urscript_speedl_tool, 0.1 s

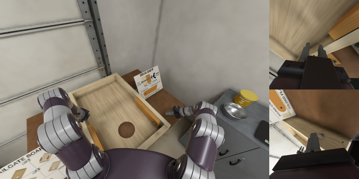R 297 820 475, -72 64 26, 42 71 -57, 0. L -406 784 417, -6 94 34, -36 30 -88, 32. Base. Camera 927, 0 73 69, 100 0 0

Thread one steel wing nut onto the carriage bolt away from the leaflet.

speedl(in_tool([-0.002, -0.002, 0.002, 0.00, 0.00, 0.00]), a=5) # right
rq_move(255) # right
speedl(in_tool([-0.248, 0.137, 0.057, -0.08, -0.42, 0.58]), a=5) # left
rq_move(169) # left
set_base([0.000, 0.000, 0.00])
